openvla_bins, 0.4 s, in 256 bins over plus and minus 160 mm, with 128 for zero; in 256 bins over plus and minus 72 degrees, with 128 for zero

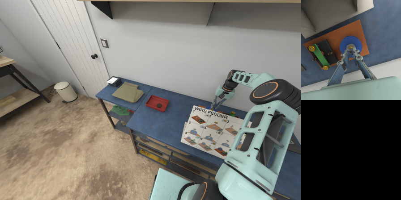R 514 51 801, 0 70 72, -87 -36 35, 15. Base. Camera 1544, 0 -70 -71

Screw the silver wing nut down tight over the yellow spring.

128 131 131 128 128 128 0 128 128 128
